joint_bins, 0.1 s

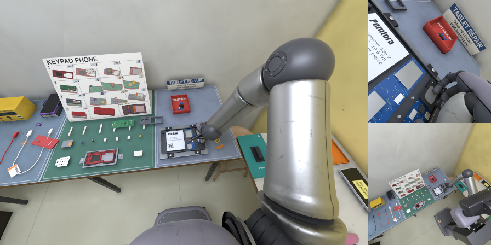R joints 127 11 12 121 26 29 -34, 450 -117 837, -9 0 -100, 100 1 -9, 29, tips 13 10 91, 14 66 88, 6 37 62, -8 34 55. Torso joints 779. Base. Camera 119 -9 1441, 57 -6 -82, -11 -99 0

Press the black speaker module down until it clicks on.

130 128 127 129 129 127 128 98 129 129 127 128 126 127 128 128 128 128 128 128 128 128 128 128
